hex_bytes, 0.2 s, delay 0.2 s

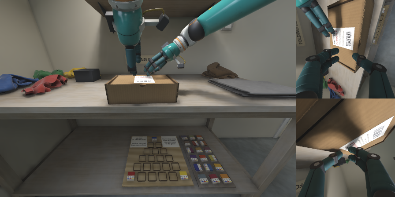R 6 66 461, -75 66 8, -35 -29 -89, 13, tips 0 -16 146, 12 14 147, -12 14 147. L -43 26 328, -2 76 65, 3 65 -76, 32, tips 0 25 145, 12 -24 147, -12 -24 147. Base. Camera 962, 0 39 92, 100 0 0

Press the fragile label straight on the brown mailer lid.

7C283F7B9800800800CE68008347FE8008008008008008005267C479680080080086A800800800800800800800800800800800800
